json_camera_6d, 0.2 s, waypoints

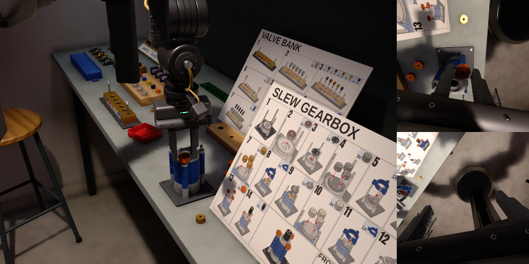R -54 -84 434, 1 89 46, -16 45 -88, 110. L -30 46 891, 2 89 46, -98 11 -16, 31. Camera 567, -1 -89 -46
{"right": {"position": [-0.054, -0.084, 0.434], "rotation": [0.987, 0.065, -0.150, -0.163, 0.453, -0.876], "gripper": 0.110}, "left": {"position": [-0.030, 0.046, 0.891], "rotation": [0.197, 0.445, -0.874, -0.980, 0.110, -0.165], "gripper": 0.031}}

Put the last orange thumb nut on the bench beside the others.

{"right": {"position": [-0.054, -0.084, 0.434], "rotation": [0.987, 0.065, -0.150, -0.163, 0.453, -0.877], "gripper": 0.110}, "left": {"position": [-0.030, 0.045, 0.891], "rotation": [-0.305, 0.441, -0.844, -0.952, -0.123, 0.280], "gripper": 0.031}}
